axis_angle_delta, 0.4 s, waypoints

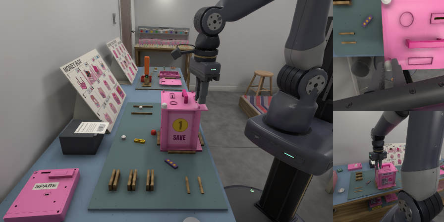R 387 -127 208, 0 0 -100, -27 -96 0, 16. Base. Camera 797 305 443, -49 -75 -44, -84 53 4

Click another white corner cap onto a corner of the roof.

position: 0.0 0.0 -0.2; rotation: -0.77 0.55 -0.31 0.1; gripper: 0.9
base: 0.0 0.0 0.0
